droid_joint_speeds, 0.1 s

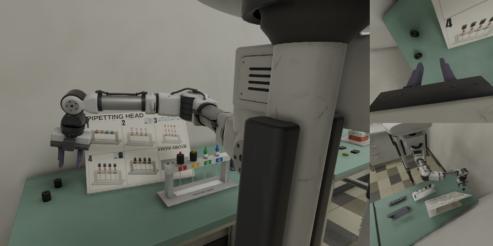R joints 19 94 -88 87 84 -80 -91, 808 272 132, 24 14 -96, -31 -93 -21, 42. Torso joints 641. Base. Camera 11 322 449, 82 -52 -24, -54 -84 1

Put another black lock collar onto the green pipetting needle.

[-0.52, -0.10, -0.22, -0.62, -0.12, 0.30, -1.90, 0.62, -0.008, 0.000, 0.000, 0.00]
